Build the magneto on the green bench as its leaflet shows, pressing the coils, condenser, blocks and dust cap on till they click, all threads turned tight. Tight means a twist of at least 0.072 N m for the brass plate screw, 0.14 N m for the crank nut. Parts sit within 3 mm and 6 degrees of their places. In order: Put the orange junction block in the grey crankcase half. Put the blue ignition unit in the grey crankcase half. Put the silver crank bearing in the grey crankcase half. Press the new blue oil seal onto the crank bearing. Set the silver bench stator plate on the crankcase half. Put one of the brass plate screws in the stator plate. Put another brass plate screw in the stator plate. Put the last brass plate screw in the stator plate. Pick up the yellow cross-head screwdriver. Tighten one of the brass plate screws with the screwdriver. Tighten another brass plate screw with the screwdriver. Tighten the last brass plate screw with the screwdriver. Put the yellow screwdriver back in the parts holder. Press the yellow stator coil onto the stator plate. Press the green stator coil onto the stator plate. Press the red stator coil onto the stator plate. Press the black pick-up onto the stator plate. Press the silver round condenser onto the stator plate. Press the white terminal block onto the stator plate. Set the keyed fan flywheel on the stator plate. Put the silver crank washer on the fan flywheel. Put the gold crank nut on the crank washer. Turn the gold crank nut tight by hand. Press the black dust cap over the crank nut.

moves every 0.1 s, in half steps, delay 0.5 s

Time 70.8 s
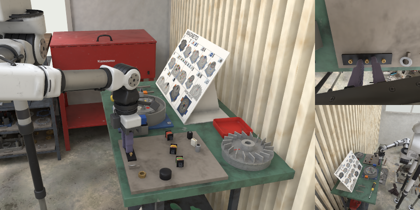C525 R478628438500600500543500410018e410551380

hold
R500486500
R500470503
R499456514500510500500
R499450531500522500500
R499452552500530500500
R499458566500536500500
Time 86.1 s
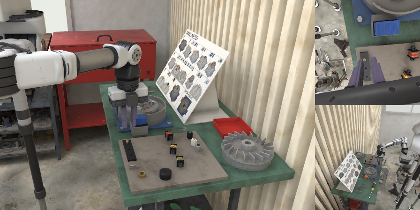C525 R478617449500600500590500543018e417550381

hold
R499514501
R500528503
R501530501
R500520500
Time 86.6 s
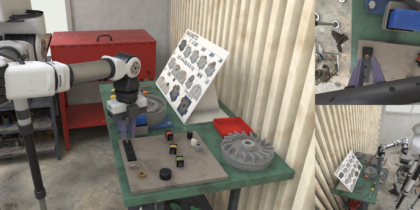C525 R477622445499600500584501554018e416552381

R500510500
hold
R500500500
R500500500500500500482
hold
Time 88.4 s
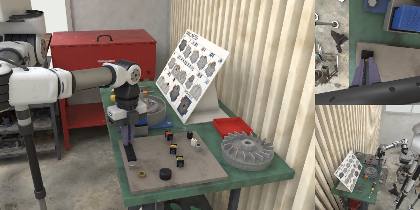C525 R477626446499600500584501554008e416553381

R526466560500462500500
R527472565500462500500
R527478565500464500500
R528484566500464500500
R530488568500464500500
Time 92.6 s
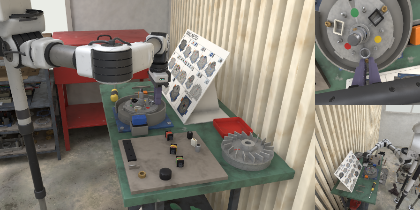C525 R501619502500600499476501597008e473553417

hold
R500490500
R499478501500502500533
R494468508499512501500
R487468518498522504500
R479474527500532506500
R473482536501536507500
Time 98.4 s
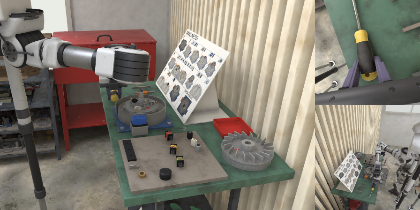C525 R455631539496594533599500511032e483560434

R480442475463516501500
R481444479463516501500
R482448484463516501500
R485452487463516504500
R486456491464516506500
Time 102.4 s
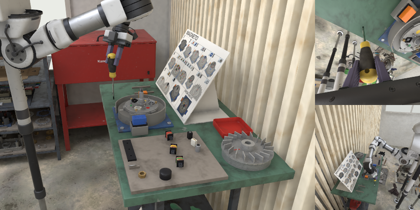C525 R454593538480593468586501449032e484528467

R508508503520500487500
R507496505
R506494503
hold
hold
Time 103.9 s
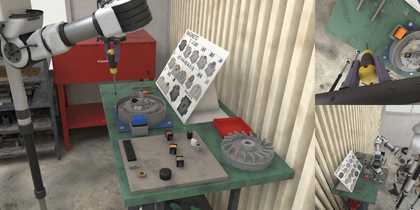C525 R456589539501600503586500449031e483528451

R513468485499444499500
R519470477500420500500
R524474470499406501500
R525478468497400500500
R525480468499400499500e498524474
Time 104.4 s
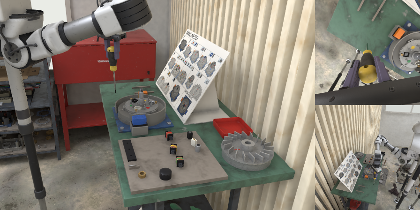C525 R456585538502600502590500456031e482528450

R524482470499400499500e491504470
R522484468499398499500e487494468
R522484468499398499500e484488468
R522486468499400499500e483488467
R522486468500400497500e481488468
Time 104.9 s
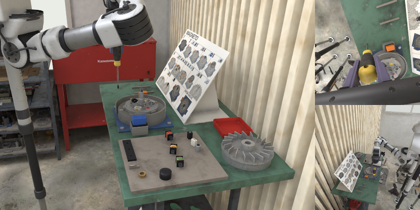C525 R462578531499600502594500535031e483536444

R521488467500398497500e480488467
R521490467500398497500e480490467
R520492465499398499500e481494468
R520492465500400497500e479496465
R518494464500400497500e479500462
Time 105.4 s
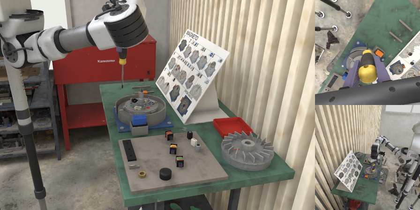C525 R468574523499600500530500595031e479534435

R518500464500402497500e477500464
R517508468500410497500e487520468
R511516476499432499500e498532480
R505520487500454500500e503530492
R502514496500478500500e503518497
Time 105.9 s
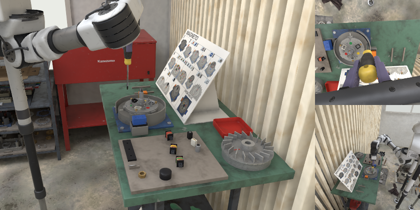C525 R473572514500600500443500582031e474533425

hold
R500500500500498500500
hold
hold
R500508503
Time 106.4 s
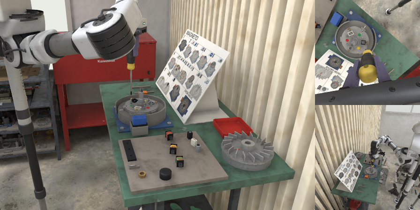C525 R476575509501600501409500541031e473539420

R500516503
R500522503
R500520500500508500500
R500512500500546500500
R500508500500590500500
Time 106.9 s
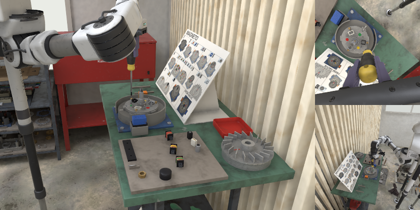C525 R476576509501600501409500540031e473539421

R500508500500612500500
R500508500500618500500e475444493
R500508500500618500500e473440498
R500508500501618501500e487470501
R500508500501618501500e496488501
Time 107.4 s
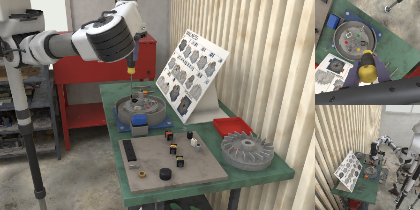C525 R476579509501600501426501567031e472537420

R501508501501618501500e503502503
R500508500501618499500e503504503
R499508501501618499500e501502501
R500508500503618500500e503506500
R501508501503620500500e500500500
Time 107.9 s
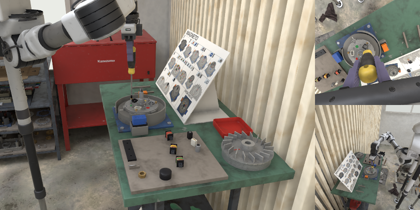C525 R476579509502600499521501598031e467526420

R501508501503620500500e503508500
R501508501501618499500e501504499
R501508501501618499500e501506499
R501508501503618500500e502510496
R501508501501618499500e497502494
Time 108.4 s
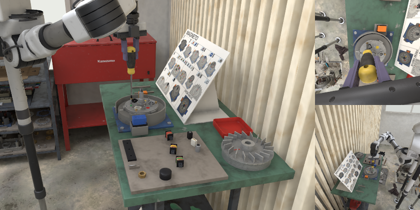C525 R476579509501600497595500530031e468525421

R501508501501618499500e500506494
R501508501501620499500e496502493
R501508501501620499500e499506493
R501506501501618499500e498506491
R501506501501618499500e496502493
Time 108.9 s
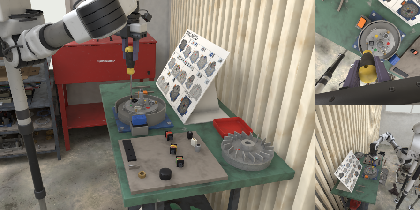C525 R476579509499600497573499432031e468526421

R503506500501618499500e496504493
R503506500501610499500e495500494
R501506501501572499500
R501506501501530499500
hold
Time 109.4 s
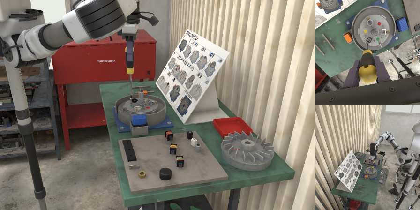C525 R476579509498600499477499403031e467526420

hold
R501496499
R500488500501492499500
R500488500500452500500
R500492500500410500500e527544508
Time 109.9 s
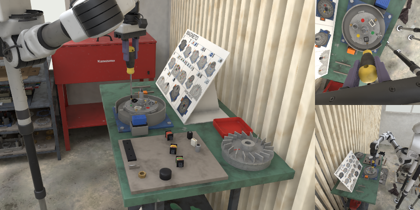C525 R476579509498600500431499428031e466525419

R500498500500388500500e532558508
R500500500500382500500e525546509
R500502500499382499500e514522509
R500500500499382499500e504500507
R500500500500382500500e501498501
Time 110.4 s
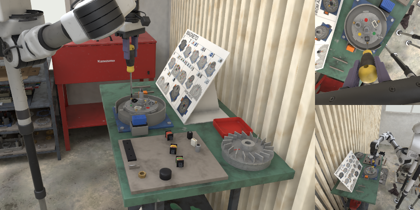C525 R476577509498600500458499409031e468529419

R500500500500382500500e499492501
R500500500500382500500e501500501
R500498500500380500500e500496503
R500500500500380500500e499498499
R501500499500382500500e499500499
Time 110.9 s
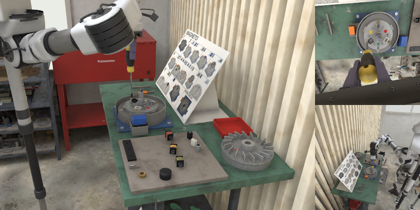C525 R476577509499600498559499419031e472535421

R500500500500382500500e497498497
R500500500500382500500e500504500
R500500500499380499500e499498499
R500500500500380500500e499502496
R500498500500382500500e497500497
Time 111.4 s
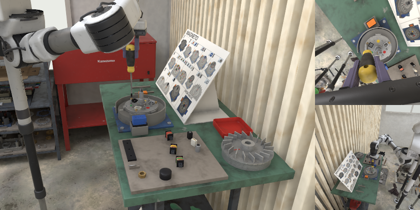C525 R476577509500600498599500513031e472534421

R500500500500382500500e501510499
R500500500499382499500e501506499
R500500500500380500500e497500497
R500500500500380500500e499504499
R500500500500390500500e496496498
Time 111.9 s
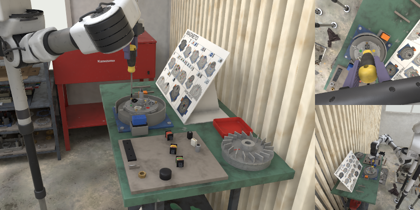C525 R476577509502600499537500593031e472535421

R500508500500430500500e494492497
R500516500500480500500e494492497
R500514500500542500500
R500506500500590500500e490474501
R500506500500614500500
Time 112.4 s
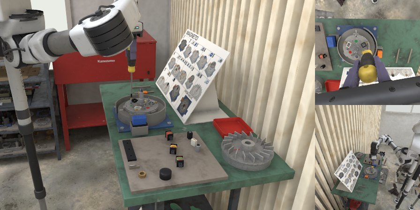C525 R476577509501600501437500578031e471536420

R500506500500620500500e486464502
R500506500501622501500e493482501
R500506500501620501500e501498504
R499506501501620501500e500496503
R499506501501620499500e503504503
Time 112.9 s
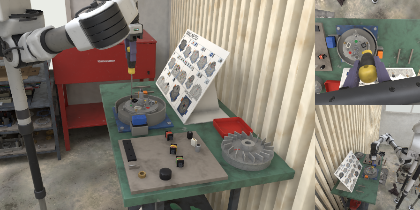C525 R476579509502600500473501596031e469529419

R499506501501622499500e501500501
R501506501503622500500e503506500
R501506501503622500500e501504499
R501506501503620500500e501506499
R501506501503620500500e501508499
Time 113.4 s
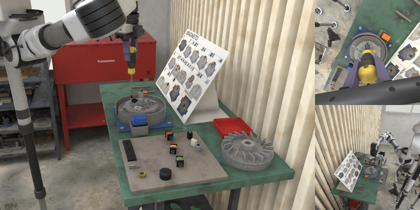C525 R476579509502600497571501570031e468526420

R501504501501620499500e499500499
R501504501501622499500e500506497
R501504501501622499500e497502494
R501504501501620499500e497502494
R501504501501620499500e497504494
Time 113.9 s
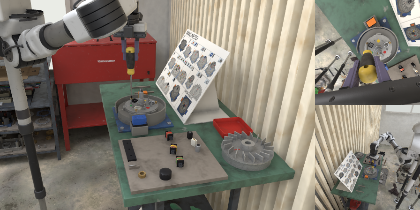C525 R476579509499600497596500471031e468526421

R501504501501620499500e496502493
R501504501501622499500e500510492
R501504501501622499500e496502493
R501504501501612499500e496500496
R501504501501572499500e499504496
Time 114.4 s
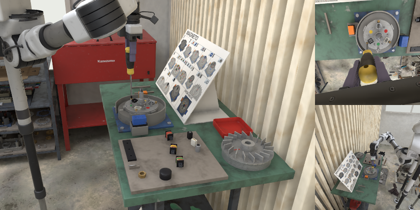C525 R476579509498600498520499402031e468526420

R503504500501530499500
hold
hold
R501494501
R501486501500492500500
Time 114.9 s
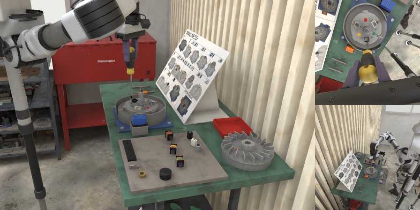C525 R476579509498600500433499426031e467526419

R500488500500454500500
R500494500500410500500
R500500500500386500500e531558510
R500500500500382500500e521538508
R500500500500382500500e511518506
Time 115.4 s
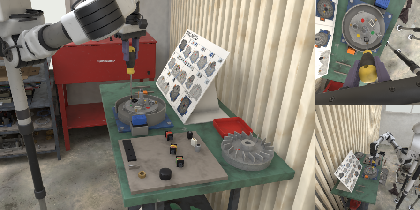C525 R476578509498600500432499427031e467526419

R499500499499382499500e501496504
R500500500500382500500e497490500
R500500500500382500500e497492500
R500500500500382500500e497492500
R500500500500380500500e503504500
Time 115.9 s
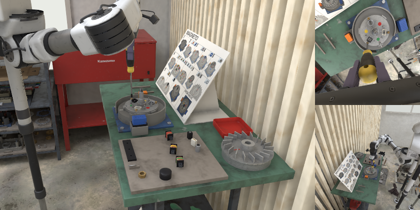C525 R476577509498600499520499402031e472535421

R500498500500380500500e501502499
R500500500500380500500e503508500
R500500500500382500500e497498497
R500500500500382500500e499502499
R500498500500382500500e497498497
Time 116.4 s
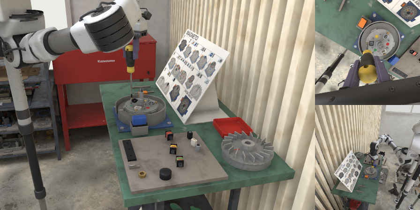C525 R476577509500600497595499470031e472534422

R500500500500382500500e497498497
R500500500500380500500e499502499
R500500500500380500500e496498496
R500498500500382500500e501510499
R500498500499382499500e500504497
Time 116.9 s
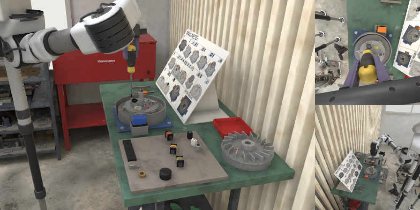C525 R476577509501600498572500569031e472535421

R500500500500380500500e501508499
R500502500500388500500e496496496
R500510500500430500500
R500518500499480499500
R500514500500542500500
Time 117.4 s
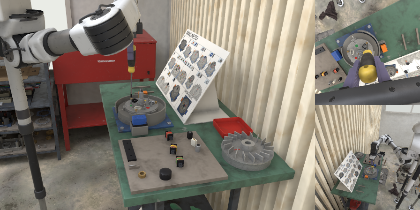C525 R476577509502600500474500596031e472536420

R500506500500590500500
R500506500500614500500e483460499
R500506500500620500500
R501506501501622501500e490474501
R500506500501622501500e499492501
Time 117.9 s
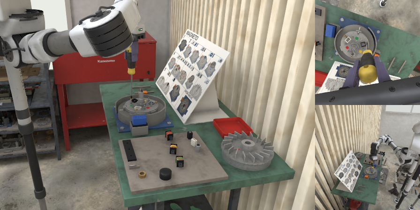C525 R476579509502600500438501578031e471535420

R500506500501620501500e504506502
R500506500503620500500e503508500
R500506500503622500500e500500503
R500506503501622499500e504506502
R500504503503620500500e501502501
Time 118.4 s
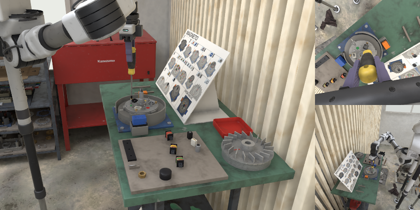C525 R476579509502600498536501593031e468526420

R501504501503620500500e501506499
R501504501503622500500e500506497
R501504501501622499500e499504496
R501504501501622499500e500506494
R501504501501622499500e496500493
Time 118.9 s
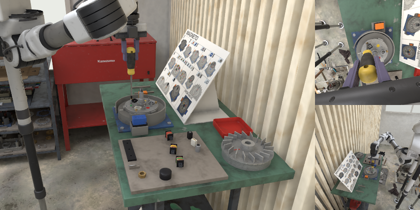C525 R476579509501600496599500513031e468526421

R501504501501620499500e499506493
R501504501501620499500e496502493
R501504501501622499500e496502493
R501504501501622499500e498506491
R501504501501620499500e495500491
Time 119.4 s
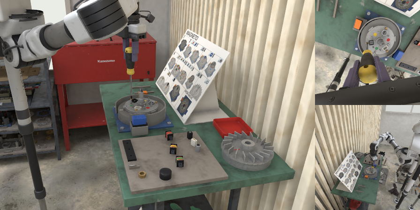C525 R476579509498600497559499419031e468526421

R503504500501612499500e493494493
R503504500501574499500
R501504501501532499500
hold
hold
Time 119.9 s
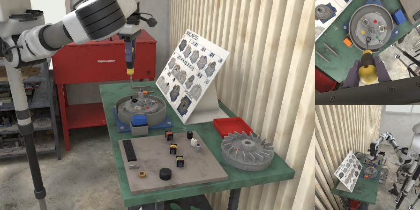C525 R476579509498600499458499409031e467527420

R501494499
R501488499501492499500
R500488500500452500500e513524502
R500494500500410500500e527548508
R501498501500388500500
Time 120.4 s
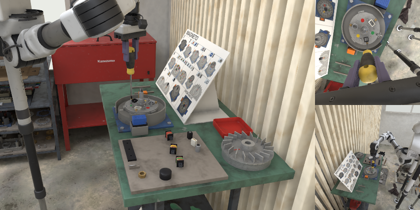C525 R476579509498600500431499428031e467525419

R500500500500382500500
R500500500500382500500e512520508
R500500500500382500500e501496504
R500500500499382499500e501496504
R499500499499380499500e500494503
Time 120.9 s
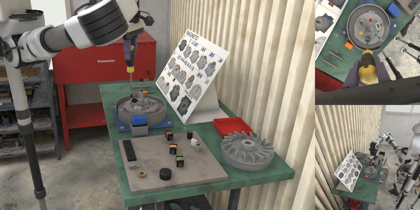C525 R476577509498600500477499403031e470533420

R500500500500380500500e501500501
R500500500500382500500e497492500
R500500500500382500500e499498499
R501498499500382500500e500502500
R500500500500382500500e497498497
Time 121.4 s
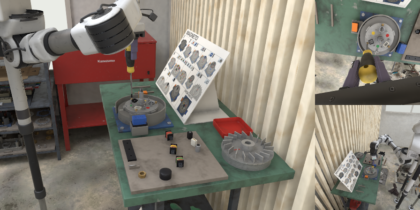C525 R476578509499600498575499433031e472535422

R500500500500382500500e500502500
R500500500500380500500e496496496
R500500500500380500500e503512500
R500500500499382499500e499502499
R500500500500382500500e500504500
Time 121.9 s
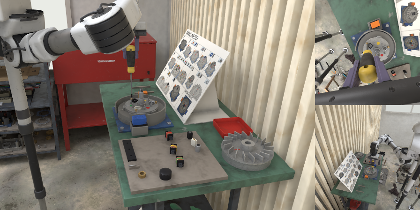C525 R476578509501600498594500533031e472534421

R500498500499380501500e497496497
R500498500500380500500e497500497
R500500500499382499500e500506497
R500502500500390500500e496496496
R499510501500428500500e493490495
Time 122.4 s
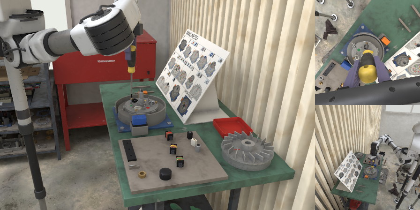C525 R476578509502600499516500599031e472535421

R500516500500480500500e494492497
R500514500500542500500e490480495
R500506500500590500500e490474498
R500506500500614500500
R500506500501620501500e484466501
